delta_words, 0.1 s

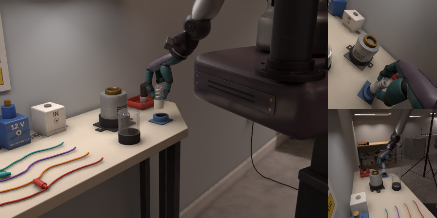R -14 298 1046, 0 100 0, -85 0 53, 19, tips 15 30 124, 24 64 125, 6 65 125, -9 40 59, -21 40 53. Camera 386, 0 31 95, 100 0 0

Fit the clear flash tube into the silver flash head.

R left 33 up 47 near 7 tipaway 0 close 15t500513496i499494498m500492497r499501499l500500499
